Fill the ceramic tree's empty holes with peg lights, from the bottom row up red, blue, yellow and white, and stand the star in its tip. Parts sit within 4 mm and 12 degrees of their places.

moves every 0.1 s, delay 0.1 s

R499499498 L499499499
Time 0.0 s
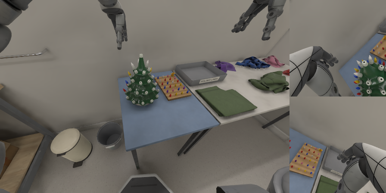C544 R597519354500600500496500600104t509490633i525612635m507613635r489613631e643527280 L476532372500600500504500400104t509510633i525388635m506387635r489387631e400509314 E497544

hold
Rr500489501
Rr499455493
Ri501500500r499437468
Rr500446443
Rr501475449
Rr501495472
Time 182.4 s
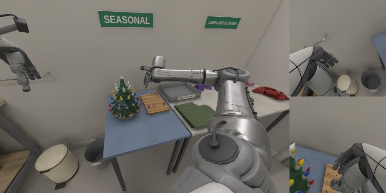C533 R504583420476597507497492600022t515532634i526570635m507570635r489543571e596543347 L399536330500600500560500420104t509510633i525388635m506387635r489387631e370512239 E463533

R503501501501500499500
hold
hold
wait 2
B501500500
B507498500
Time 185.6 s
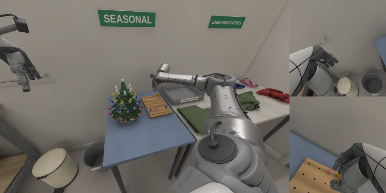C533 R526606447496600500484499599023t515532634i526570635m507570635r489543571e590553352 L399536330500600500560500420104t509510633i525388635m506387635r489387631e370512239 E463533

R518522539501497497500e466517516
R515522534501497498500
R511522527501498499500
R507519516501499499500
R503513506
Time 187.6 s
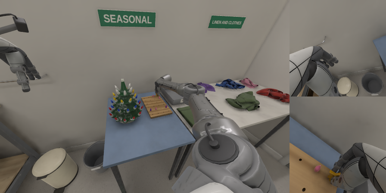C533 R536634469500600500472500596006t516538635i526560636m507559636r489543571e568570360 L399536330500600500560500420104t509510633i525388635m506387635r489387631e370512239 E463533

Rt501512496i499497498m500496497r500500498
Rt502520493i499495497m499494496r500500497
R500497498t502519494i498493497m499492496r500500497
R500491498t502517494i498492497r500500497
R500484497t501516494r500500497
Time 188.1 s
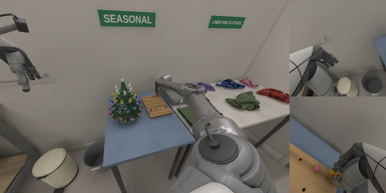C533 R536634469500600500472500596003t517540634i526560635m506558635r489544568e568570360 L399536330500600500560500420104t509510633i525388635m506387635r489387631e370512239 E463533

R499471496t501516494r500500497
R497460495t501516494r500500497
R490455489500499500500t501516494r500501497e509476499
R482455481t501516495r500501497
R476459474t501516495
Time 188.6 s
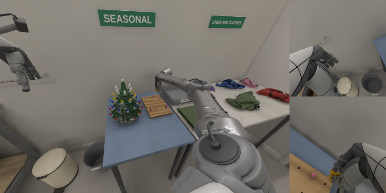C533 R533618467500600500472500596003t517540634i525560635m506558635r489544564e573561359 L399536330500600500560500420104t509510633i525388635m506387635r489387631e370512239 E463533

R472465471t501516495r500501498
R470468470500499500500t501516494
R469468469t501516494r500501499
R469467469499499500500t501516494r500501499
R469467469t501516494
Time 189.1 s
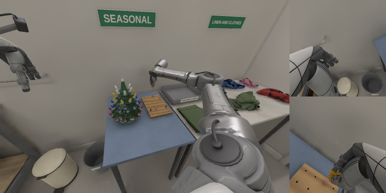C533 R519598452500600501471499596003t517540634i525560635m506558635r489545561e581552356 L399536330500600500560500420104t509510633i525388635m506387635r489387631e370512239 E463533

R469467469t501516494
R470468469t501516494
R470468469499499500500t500516494e490487503
R469468469t500516494
R469467469t500516494
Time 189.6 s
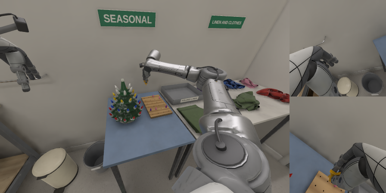C533 R502581436500600501470500595003t517540634i525560635m506558635r489546560e580545357 L399536330500600500560500420104t509510633i525388635m506387635r489387631e370512239 E463533

R469467469500499500500t500516494
R469468469t500516494
R469468469499499500500t500516494
R470467469t500516494
R469467469t500516495
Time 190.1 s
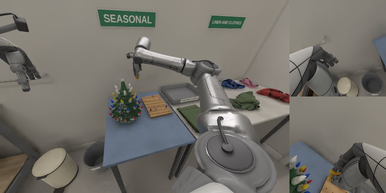C533 R485564420501600500469500595003t517540634i525560635m506558635r489546560e572539359 L399535330500600500560500420104t509510633i525388635m506387635r489387631e370512240 E463533

R470468469500499500500t500516495e473486505
R470469469t500516494e472485504
R472473471500499500500t500516494e472487503
R474480474t500516494
R483493482t500516494
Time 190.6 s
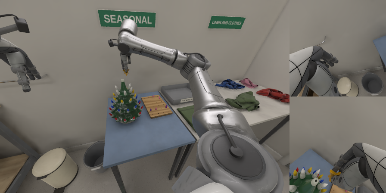C533 R468547403500600501468500595003t517540634i525560635m506558635r489546560e556531362 L399536330500600500560500420104t509510633i525388635m506387635r489387631e371512240 E463533

R492504491t500516494
R498506496t500516494
Rt499516494
Rt499516495i498491497
Rt499516495
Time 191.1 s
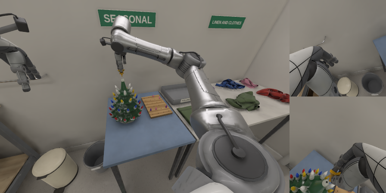C533 R464547399500600500467500595003t517540634i525560635m506558635r489546560e554531362 L399536330500600500560500420104t509510633i525388635m506387635r489387631e370512239 E463533

R500499499t499516494
R500501499500499500500t499516494
R500503499500497500500t499516494
R500505499500496501500t499516494
R500507499500496501500t499516494
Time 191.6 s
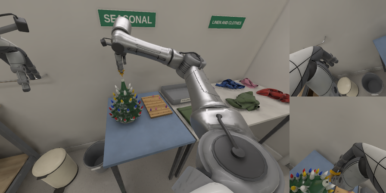C533 R464548399501600500466500594003t517540634i525560636m506558635r489546560e555532362 L399536330500600500560500420104t509510633i525388635m506387635r489387631e371512240 E463533

R500508499500497500500t499516494
R500507498t499516494
R500506498t499516494
R500504498t499516494
R500502499t498516494
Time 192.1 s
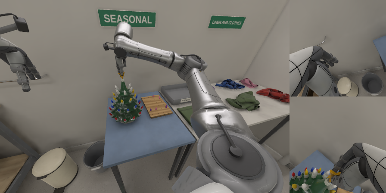C533 R464553399500600500461500592003t517540634i525560636m506558635r489546560e557534362 L399536330500600500560500420104t509510633i525388635m506387635r489387631e371512240 E463533

Rt498516494
Rt498516494
Rt498516495m500493497
R500499498t498516495
R500501498t498516495
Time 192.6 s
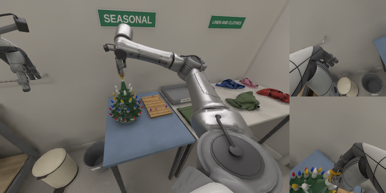C533 R464554400500600500462500592003t517540634i525560635m507558635r489546560e557535362 L399536330500600500560500420104t509510633i525388635m506387635r489387631e370512240 E463533

R500503498t498512496i499494497m499494497
R500503499t499504499i500498499m500498499
R500502499t500499500i500501500m500500499
Rm500501500
Rt500500499i500501500m500501500
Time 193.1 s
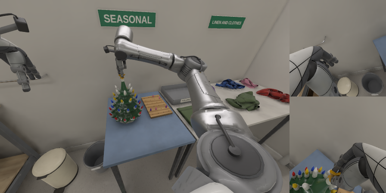C533 R464555400500600500462500592006t516538635i525560635m507559635r489546560e557535362 L399536330500600500560500420104t509510633i525388635m506387635r489387631e370512240 E463533

Rt500500499i500501500m500501500
Rt500498500i500503500m500504500
R500494498t499493500i500507500m500509500r500499503
R500486498t499492500i500508500m500510500r500498506
R501475498t499495500r500498508
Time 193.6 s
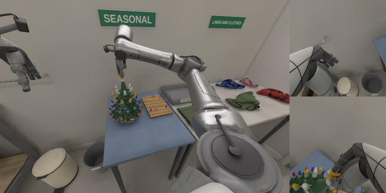C533 R464554399500600500461500592016t516534634i525566635m507566635r489545562e557535362 L399536330500600500560500420104t509510633i525388635m506387635r489387631e370512239 E463533

R503468499t500499500m500503500r500498507
R514469503r500499505
R527474508
R538483512e526493493
R544491514e533496491
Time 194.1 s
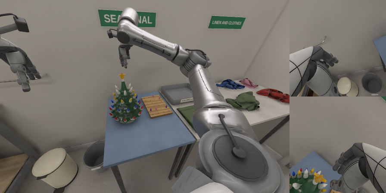C533 R472540402500600500461500592023t515531634i525570635m507570635r489543571e559529361 L399536330500600500560500420104t509510633i525388635m506387635r489387631e371512240 E463533

R546494514
R544494514
R540494513r500500501
R535495511
R525495507
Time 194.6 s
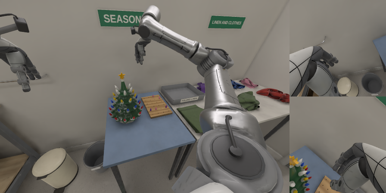C533 R495537411500600500461500592023t515531634i525570635m507570635r489543571e577528355 L399536330500600500560500420104t509510633i525388635m506387635r489387631e370512240 E463533

R515497504
R506498501
hold
hold
hold
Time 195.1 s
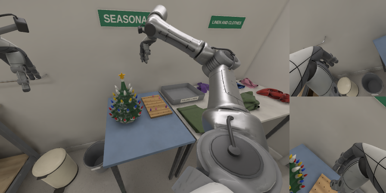C533 R501536413500600500462500592023t515531634i525570635m507570635r489543572e582528353 L399536330500600500560500420104t509510633i525388635m506387635r489387631e370512239 E463533

hold
hold
hold
hold
hold
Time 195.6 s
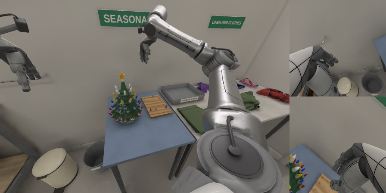C533 R501536413500600500462500592023t515531634i525570635m507570635r489543572e582528353 L399536330500600500560500420104t509510633i525388635m506387635r489387631e370512240 E463533

hold
hold
hold
hold
hold
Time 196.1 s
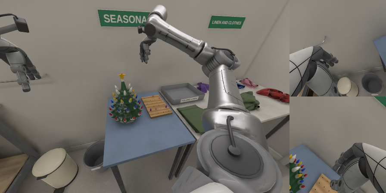C533 R501536413500600500462500592023t515531634i525570635m507570635r489543572e582528353 L399536330500600500560500420104t509510633i525388635m506387635r489387631e370512240 E463533

done
